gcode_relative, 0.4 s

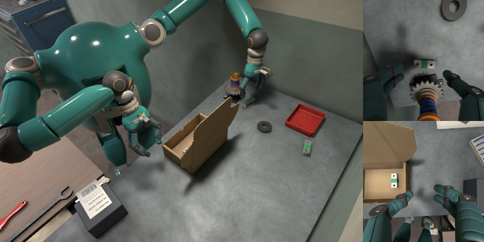R 413 36 1007, 36 12 -93, 33 -94 1, 41, tips 0 -30 146, 12 29 147, -12 29 147. L 311 541 931, 1 0 -100, 13 -99 0, 79, tips 0 49 146, 12 -48 147, -12 -48 147. Base. Camera 903 -45 1614, -64 26 -72, 47 88 -10

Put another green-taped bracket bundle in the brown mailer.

T2 G91 G1 X-0.6 Y-0.7 Z-39.3 A0.0 B0.0 C0.0 S79.5
